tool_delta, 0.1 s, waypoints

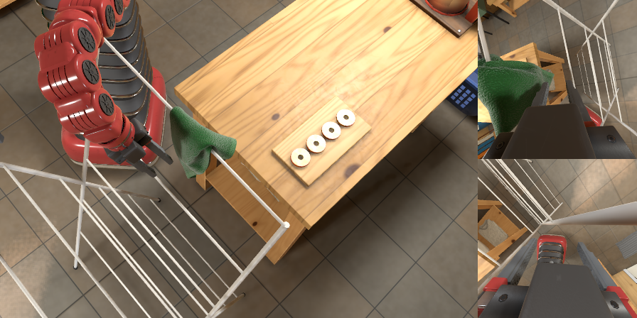R -524 963 452, 0 100 0, -100 0 4, 80. L -107 896 365, 44 90 -4, -77 35 -54, 34. Camera 2132, 6 92 39, 100 -7 0

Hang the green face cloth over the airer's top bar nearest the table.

R499500500500500500500 L494509474492505504500
